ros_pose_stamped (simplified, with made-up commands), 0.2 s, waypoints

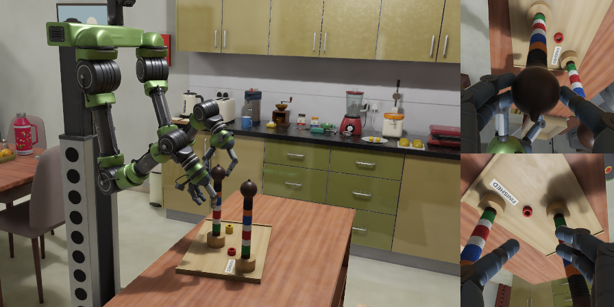R 519 -300 1029, 19 34 -92, -87 50 0, 42, tips 0 -30 145, 12 29 147, -12 29 147. L 522 -174 1098, 4 -40 -92, 100 9 0, 47, tips 0 31 144, 12 -33 146, -12 -32 146. Camera 922 -1560 1547, -24 94 -25, 97 26 3
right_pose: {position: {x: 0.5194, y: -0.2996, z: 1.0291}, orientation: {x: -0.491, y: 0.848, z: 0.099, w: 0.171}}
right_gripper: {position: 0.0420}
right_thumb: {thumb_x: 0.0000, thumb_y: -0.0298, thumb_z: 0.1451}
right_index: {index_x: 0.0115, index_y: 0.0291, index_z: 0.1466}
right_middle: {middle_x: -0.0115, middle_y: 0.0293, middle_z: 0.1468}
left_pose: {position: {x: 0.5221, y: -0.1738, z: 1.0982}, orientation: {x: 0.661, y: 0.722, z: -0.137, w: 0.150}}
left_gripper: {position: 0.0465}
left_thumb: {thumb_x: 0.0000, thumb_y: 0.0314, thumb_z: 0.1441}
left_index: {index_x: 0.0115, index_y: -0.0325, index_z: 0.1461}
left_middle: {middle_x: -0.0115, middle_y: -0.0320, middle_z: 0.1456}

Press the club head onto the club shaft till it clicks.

right_pose: {position: {x: 0.5199, y: -0.2998, z: 1.0293}, orientation: {x: -0.491, y: 0.848, z: 0.099, w: 0.171}}
right_gripper: {position: 0.0423}
right_thumb: {thumb_x: 0.0000, thumb_y: -0.0294, thumb_z: 0.1451}
right_index: {index_x: 0.0115, index_y: 0.0289, index_z: 0.1465}
right_middle: {middle_x: -0.0115, middle_y: 0.0295, middle_z: 0.1468}
left_pose: {position: {x: 0.5218, y: -0.1743, z: 1.0971}, orientation: {x: 0.661, y: 0.723, z: -0.137, w: 0.146}}
left_gripper: {position: 0.0320}
left_thumb: {thumb_x: 0.0000, thumb_y: 0.0254, thumb_z: 0.1431}
left_index: {index_x: 0.0115, index_y: -0.0275, index_z: 0.1451}
left_middle: {middle_x: -0.0115, middle_y: -0.0270, middle_z: 0.1446}
